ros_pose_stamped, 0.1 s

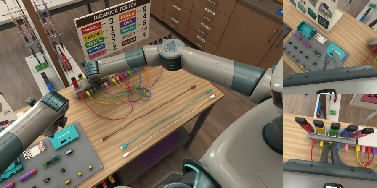R 760 164 55, 38 0 -92, 1 -100 0, 11. L 584 426 139, 27 28 -92, 73 -69 1, 23. Base. Camera 89 318 876, 49 -35 -80, -57 -82 1
right_pose: {position: {x: 0.7596, y: 0.1636, z: 0.0555}, orientation: {x: 0.981, y: 0.004, z: 0.196, w: 0.002}}
right_gripper: {position: 0.0111}
left_pose: {position: {x: 0.5841, y: 0.4259, z: 0.1388}, orientation: {x: -0.900, y: -0.388, z: -0.184, w: 0.074}}
left_gripper: {position: 0.0232}
base: {forward: 0.0000, left: 0.0000, turn_left: 0.000}

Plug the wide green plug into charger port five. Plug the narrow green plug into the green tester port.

right_pose: {position: {x: 0.7708, y: 0.1635, z: 0.0554}, orientation: {x: 0.979, y: 0.004, z: 0.202, w: 0.001}}
right_gripper: {position: 0.0002}
left_pose: {position: {x: 0.5848, y: 0.4260, z: 0.1383}, orientation: {x: -0.900, y: -0.388, z: -0.184, w: 0.074}}
